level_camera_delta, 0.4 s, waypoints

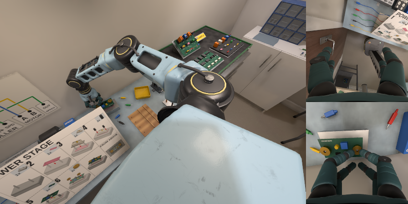R -349 596 394, -4 100 6, -84 0 -54, 9, tips 17 -13 130, 19 13 130, -19 10 130, -19 -10 130. L -515 228 -246, 0 100 0, 50 0 86, 112, tips 19 66 131, 19 -66 131, -19 -66 131, -19 66 131. Base. Head -60 56. Camera 1495, 0 83 56, 100 0 0

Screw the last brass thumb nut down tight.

R512437502500500501542t501479500i500521501m500523501r500477501 L502499499500500500500 B500500500
